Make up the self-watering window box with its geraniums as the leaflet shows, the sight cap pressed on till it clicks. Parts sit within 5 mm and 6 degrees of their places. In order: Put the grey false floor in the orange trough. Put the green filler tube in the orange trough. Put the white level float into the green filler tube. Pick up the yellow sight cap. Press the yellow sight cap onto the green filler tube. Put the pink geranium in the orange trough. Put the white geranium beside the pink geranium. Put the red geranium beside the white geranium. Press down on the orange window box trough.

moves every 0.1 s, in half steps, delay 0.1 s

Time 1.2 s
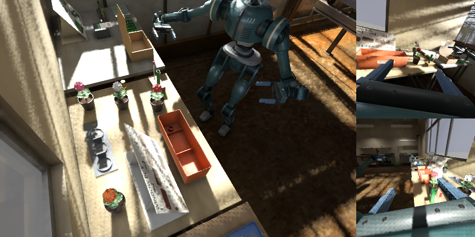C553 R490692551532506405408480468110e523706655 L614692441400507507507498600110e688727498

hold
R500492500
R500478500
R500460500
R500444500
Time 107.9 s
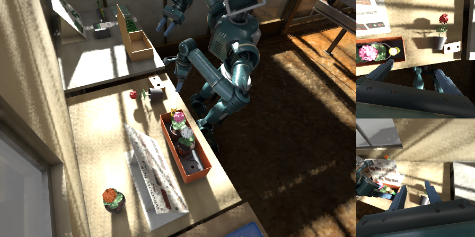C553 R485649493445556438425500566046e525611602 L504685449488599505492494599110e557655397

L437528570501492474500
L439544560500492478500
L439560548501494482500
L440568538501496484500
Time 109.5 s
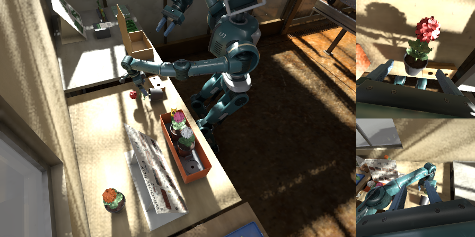C553 R485649493445556438425500566046e525611602 L459734481535593508476501597110e512675458

L496502497500500500500
hold
hold
hold
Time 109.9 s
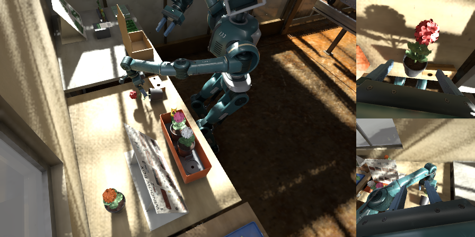C553 R485649493445556438425500566046e525611602 L459735481535593508476501597110e512675459

hold
L500500500
L504508501
L510522502
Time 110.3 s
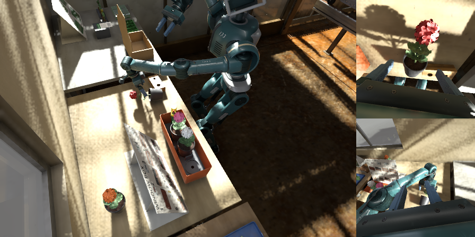C553 R485649493445556438425500566046e525611602 L459735481535593508476501597110e512675459

L516540503502500500500
L520554503
L519554505
L517546505
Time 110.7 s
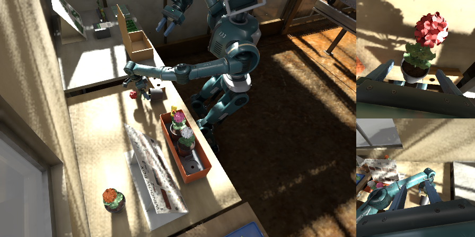C553 R485649493445556438425500566046e525611602 L463744482535593509476500597110e514679454

L513534504
L510524502
L504514501
L502506500
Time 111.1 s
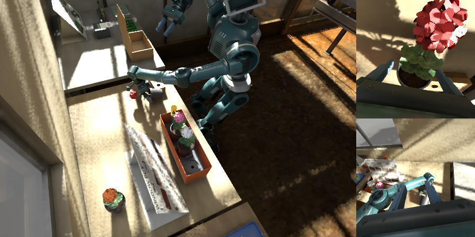C553 R485649493445556438425500566046e525611602 L465751483535593509476500597110e515683452

L500500500500502500500
hold
L500500500500500500460
L500500500500500500460
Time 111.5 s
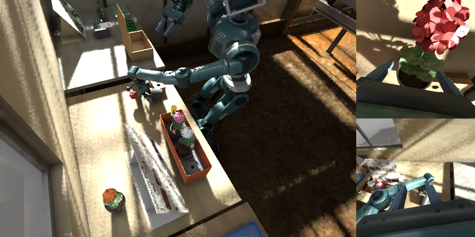C553 R485649493445556438425500566046e525611602 L465751482535593509476500597109e515684452

L500500500500500500460
L500500500500500500460
L500500500500500500460
L500500500500500500490
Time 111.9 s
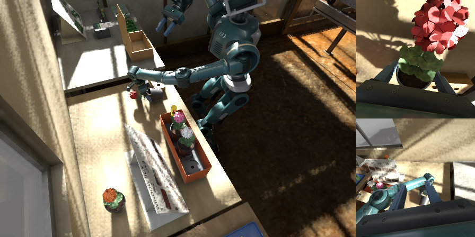C553 R485649493445556438425500566046e525611602 L465752482535593509476500597088e515684452

L500500500500500500490
L500500500500500500490
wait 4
L500482500
L503460496
L506438487501502504500
L512422476503502509500
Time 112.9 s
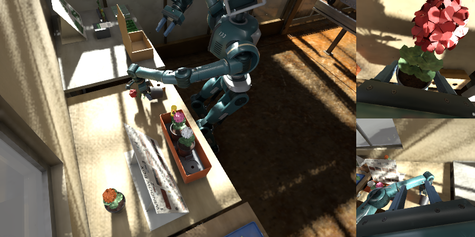C553 R485649493445556438425500566046e525611602 L466746482534594508477500597088e515682450

L519410463502504511500
L523408453502506513500
L523408451501506514500e536446421
L525406452503506515500
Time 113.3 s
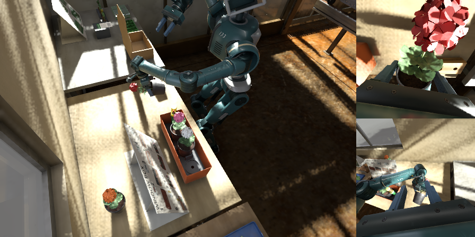C553 R485649493445556438425500566046e525611602 L470727473524597508480497598088e520672432

L524406454503506515500
L523406451501506514500
L523406451501506514500
L523406451501506514500
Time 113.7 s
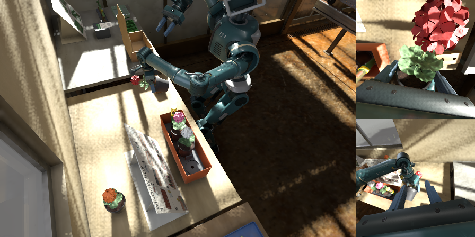C553 R485649493445556438425500566046e525611602 L476703461511599509486493599088e532660415

L523406451501506514500
L523408451501506516500
L526414446501508518500
L532422437502508521500
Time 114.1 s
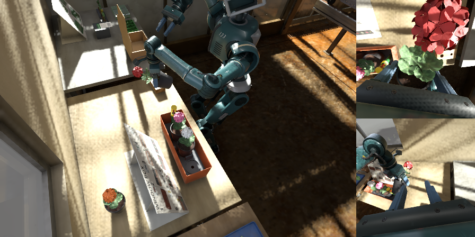C553 R485649493445556438425500566046e525611602 L480686451500600509492491599088e540654409

L537438427504508523500
L541454418503510527500
L544474412501512529500
L545488408501512529500
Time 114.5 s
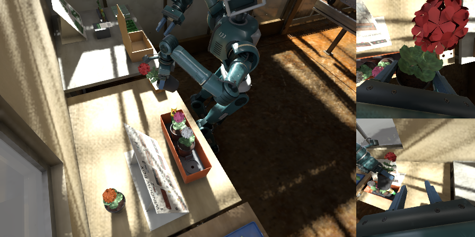C553 R485649493445556438425500566046e525611602 L490673432478597512503488599088e562655396

L547494407503512531500
L547496407503512531500
L547496409503510529500
L547496409503510529500
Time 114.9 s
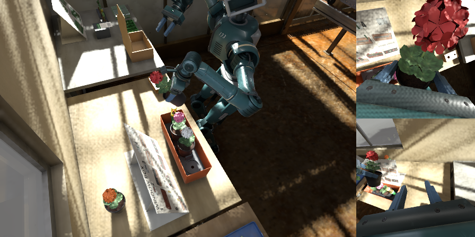C553 R485649493445556438425500566046e525611602 L499672413460590516513488598088e581661390

L549496409503512531500
L549494409503512531500
L549494407503510531500
Re500498500 L547496407503510531500e564522517
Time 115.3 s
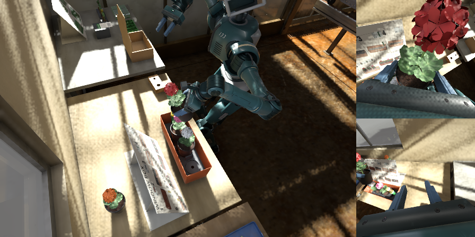C553 R485649493445556438425500566046e525611602 L511671390439576524526490596088e608667392

L549498407501512531500e546522514
L549506409501512531500e534520512
L545526417501510529500e528518511
L541548428502510525500e521520510
